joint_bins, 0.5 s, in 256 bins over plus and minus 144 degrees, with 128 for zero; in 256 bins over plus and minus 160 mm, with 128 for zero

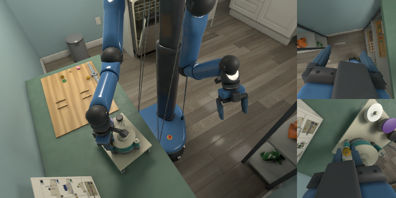R joints -29 50 47 0 -97 92, 624 84 166, 0 0 -100, -89 -46 0, 32. L joints 58 -9 145 0 -109 -18, 254 497 237, 24 40 -88, 66 -73 -15, 94. Torso joints 809. Base. Camera 838 447 930, -52 -35 -78, -52 86 -4

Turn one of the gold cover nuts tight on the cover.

128 128 128 128 128 73 86 128 128 128 128 128 128 255 128 128 128 128
